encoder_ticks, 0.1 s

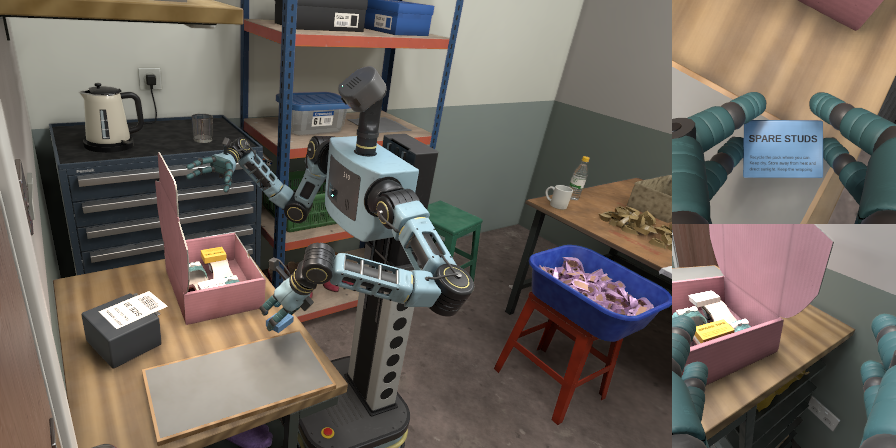R joints 4 17 37 125 -90 86 -140, 455 -276 213, 66 74 -15, 75 -64 16, 112, tips 19 -66 131, 19 66 131, -19 66 131, -19 -66 131. L joints -5 73 11 120 -86 78 -125, 427 298 86, 25 -44 -86, -87 -49 0, 27, tips 18 24 130, 19 -19 129, -19 -35 131, -19 34 131. Torso joints 713. Base. Camera 768 1182 823, -43 -78 -45, -90 43 9
2092,2241,2468,3473,1020,3026,451,112,19,-66,131,19,66,131,-19,66,131,-19,-66,131,1988,2874,2170,3411,1072,2933,631,27,18,24,130,19,-19,129,-19,-35,131,-19,34,131,713,0,0,2048

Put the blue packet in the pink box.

2094,2243,2468,3474,1021,3027,454,112,19,-66,131,19,66,131,-19,66,131,-19,-66,131,2299,2828,1921,3379,1068,2996,657,27,18,24,130,19,-19,129,-19,-20,129,-19,20,129,712,0,0,2048
